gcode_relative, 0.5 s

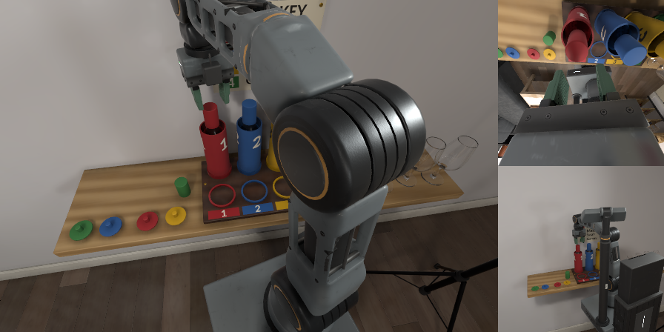R 452 59 294, 0 -1 -100, 4 -100 1, 48. Base. Camera 11 139 592, 59 -23 -77, -36 -93 0

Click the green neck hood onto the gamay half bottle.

G91 G1 X-8.1 Y101.6 Z-30.1 A0.1 B-0.1 C13.4 S53.6
